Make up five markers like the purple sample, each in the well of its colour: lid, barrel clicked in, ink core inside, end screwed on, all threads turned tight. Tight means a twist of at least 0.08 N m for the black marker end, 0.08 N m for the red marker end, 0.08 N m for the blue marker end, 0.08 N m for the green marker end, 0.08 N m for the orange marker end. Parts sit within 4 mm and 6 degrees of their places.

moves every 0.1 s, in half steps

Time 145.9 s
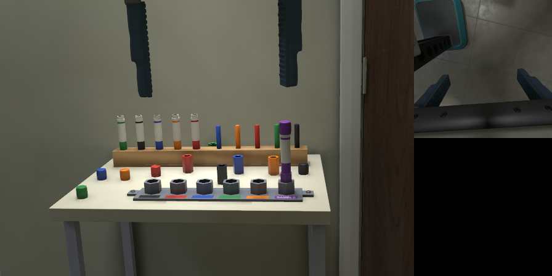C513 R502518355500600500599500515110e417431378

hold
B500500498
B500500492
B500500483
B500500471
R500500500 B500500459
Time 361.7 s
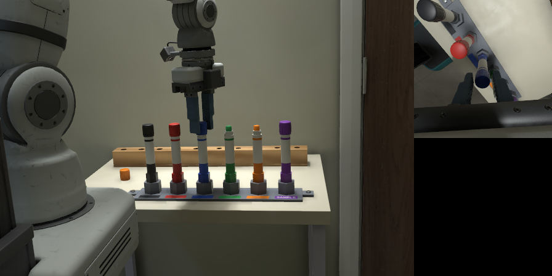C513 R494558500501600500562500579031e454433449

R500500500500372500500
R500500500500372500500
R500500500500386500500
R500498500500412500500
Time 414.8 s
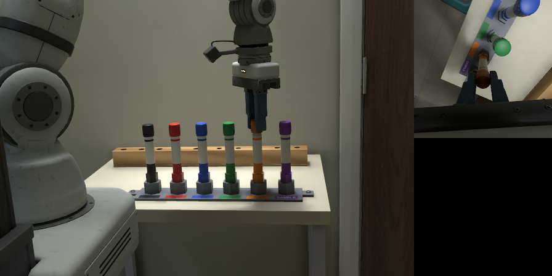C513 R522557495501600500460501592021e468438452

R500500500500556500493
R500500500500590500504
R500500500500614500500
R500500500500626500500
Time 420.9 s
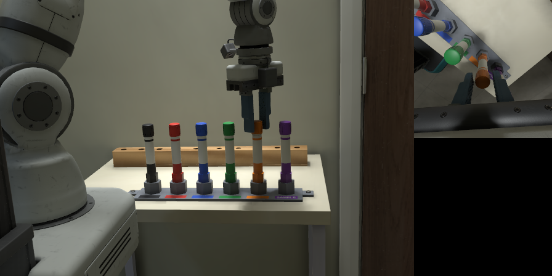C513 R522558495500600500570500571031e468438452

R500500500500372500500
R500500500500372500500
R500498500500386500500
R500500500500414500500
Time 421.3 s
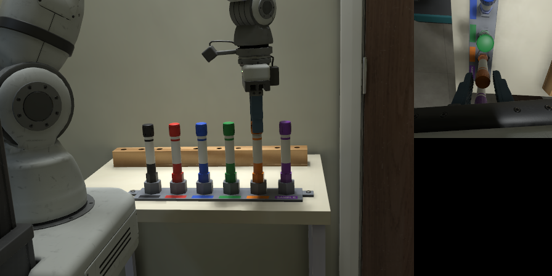C513 R522558495501600500492500600031e468438452

R500500500500446500484
R500500500500474500500
hold
hold
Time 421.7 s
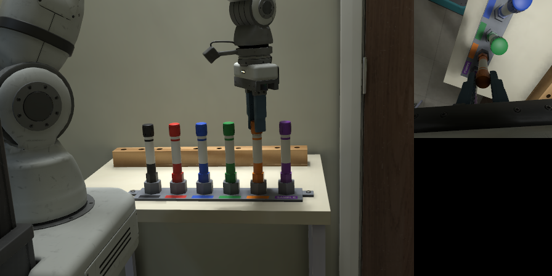C513 R522558495501600500467500595022e468438452

hold
hold
R500500500500516500493
R500500500500542500504
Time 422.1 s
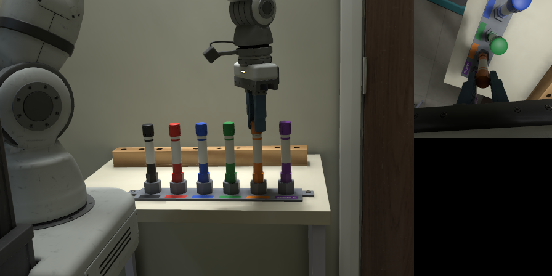C513 R522558495501600500471500596021e468438452

R500500500500572500500
R500500500500602500500
R500500500500620500500
R498500499500626500500
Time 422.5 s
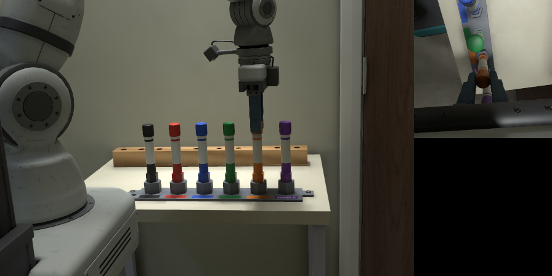C513 R522558495500600500533500594021e468438452

R498500499500626500500
R498500499500628500500
R500500500500628500500
R500500500500628500500
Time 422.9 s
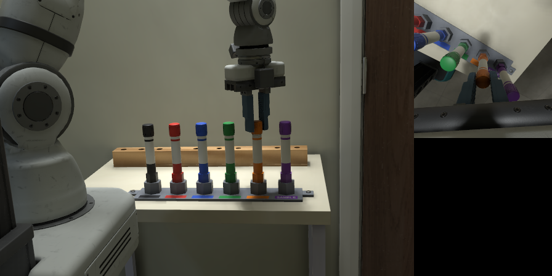C513 R522558495500600500594500535021e468438452

R500500500500628500500
R498500499500628500500
R500500500500628500500
R500500500500628500500
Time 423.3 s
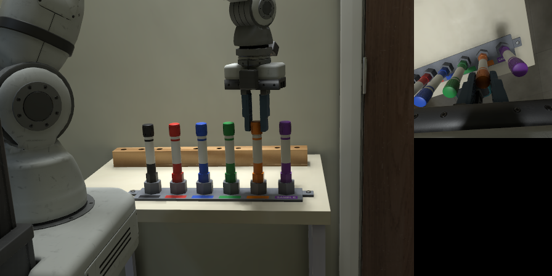C513 R522558495500600500586500450021e468438452

R499500502500628500500
R499500502500628500500
R500500500500628500500
R500500500501628498500
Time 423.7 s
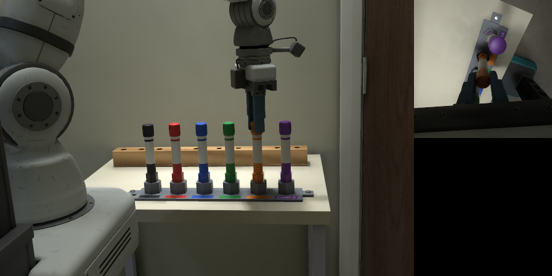C513 R521558495500600500516500401021e468438452

R500500500501628498500
R500500500500626500500
R502500501500626500500
R502500501500628500500
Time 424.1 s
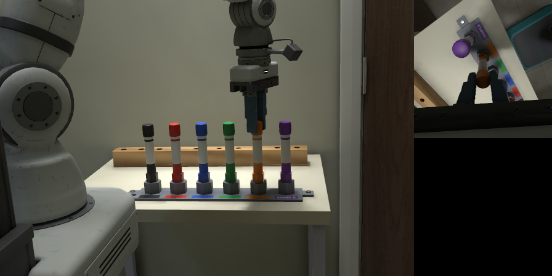C513 R522558495500600500434500425021e468438452

R500500500500628500500
R500500500500628500500
R500500500500628500500
R500500500498628499500
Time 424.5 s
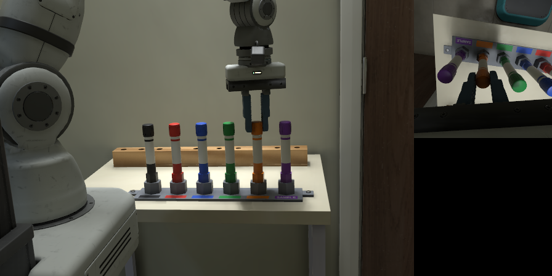C513 R522558495500600500400500503021e468438452

R500500500498614499500
R500500500500588500500
R500500500500554500500
R500500500500526500500
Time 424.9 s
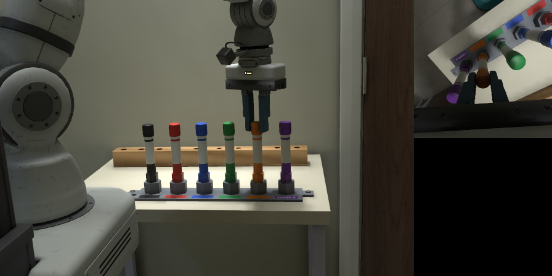C513 R522558495500600500421500561021e468438452

hold
hold
R500500500500498500511
hold
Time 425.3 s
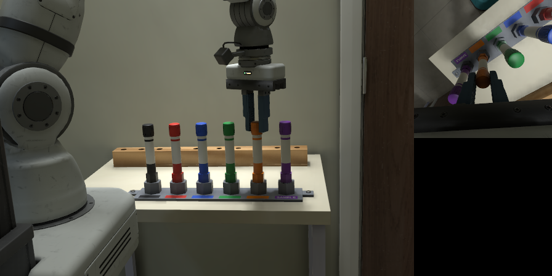C513 R522558495500600500423500564021e468438452

hold
hold
R500498500500496500500
R500498500500474500500
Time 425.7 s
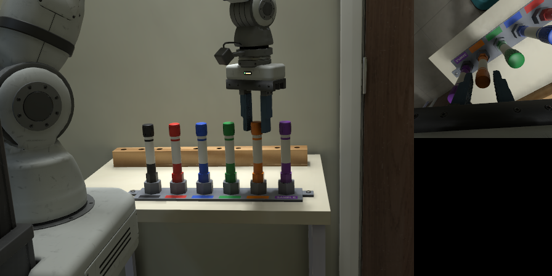C513 R522558495500600500422500563032e468438452

R500500500500446500500
R498500499500412500500
R498500499500388500500
R500498500500376500500
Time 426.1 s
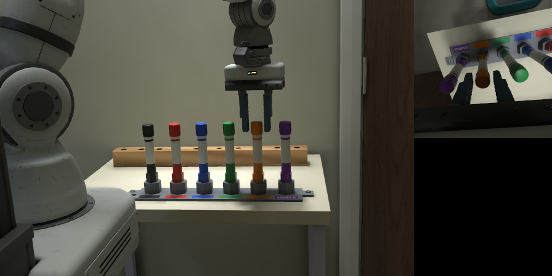C513 R522558495501600500401501514032e468438452

R500500500500374500500
R500500500500374500500
R498500499500374500500
R500498500499374502500
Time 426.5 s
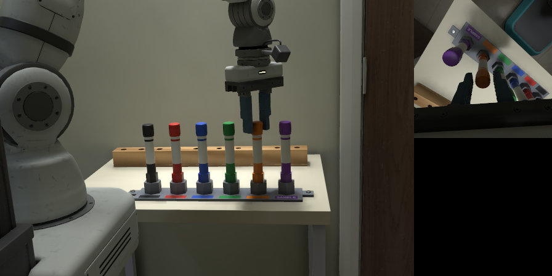C513 R522558495501600500419501442032e468438452

R500500500499374502500
R500500500499374502500
R498500499500378500500
R501500498502400501500
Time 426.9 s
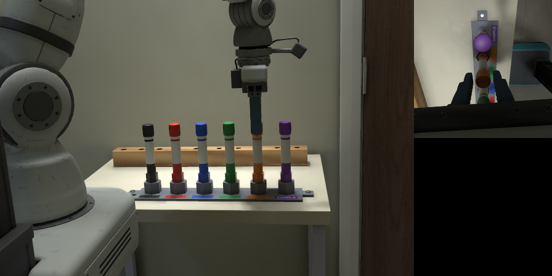C513 R521558495500600500492500400032e468438452

R500500500500428500481
R500500500500462500500
hold
R501498498500498500500
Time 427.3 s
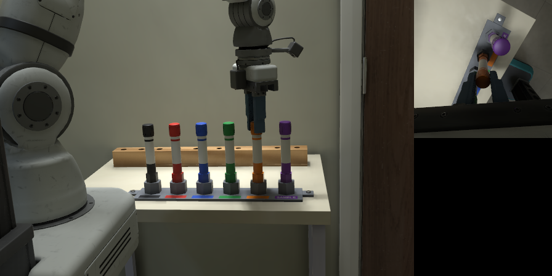C513 R521558495501600500535500406021e468438452

R501500498500504500500
R500504500500526500500
R500510500500556500490
R500514500500588500500
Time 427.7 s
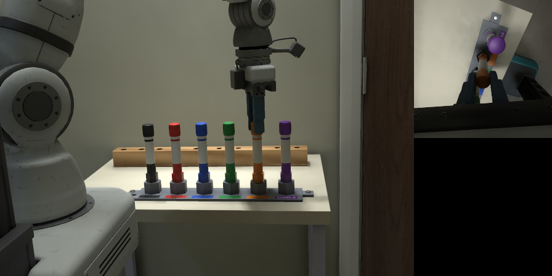C513 R521558495501600500518500402021e468438452

R500518500500612500500
R500518500499626502500
R500518500499628502500
R500518500500628500500
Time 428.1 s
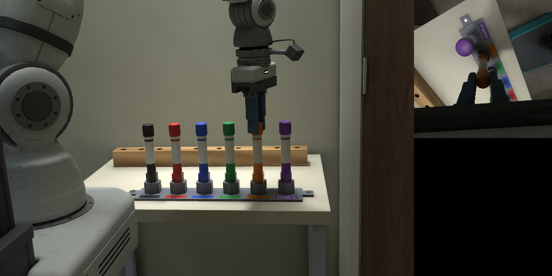C513 R522558495501600500442500419021e468438452

R499518502500628500500
R500518500500628500500
R500518500499628502500
R500516500500628500500
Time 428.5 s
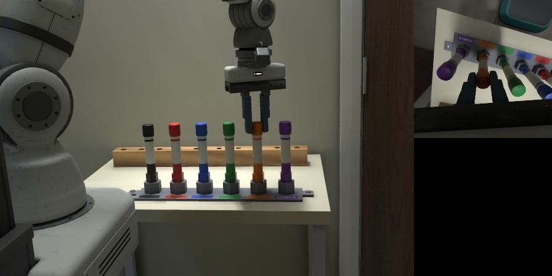C513 R522559495501600500400501492021e468438452

R500516500500624500500
R500516500500602500500
R500516500500574500500
R500516500500542500500
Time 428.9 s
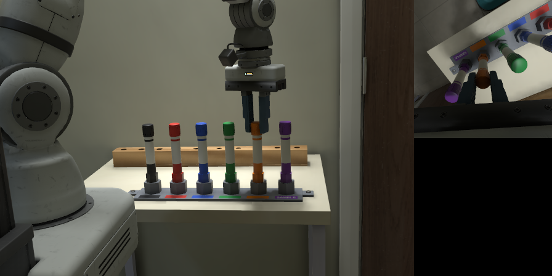C513 R522559495501600500418501557021e468438453

hold
hold
hold
R500510500
R500504500500502500511
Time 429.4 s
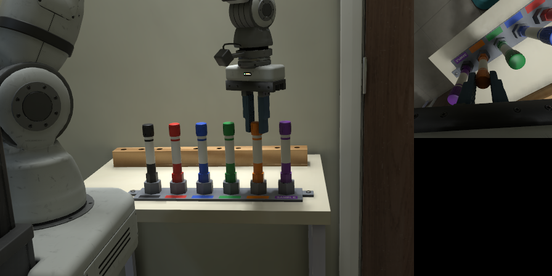C513 R522559495501600500422501563021e468438452

R500502500
hold
hold
R500498500500496500500
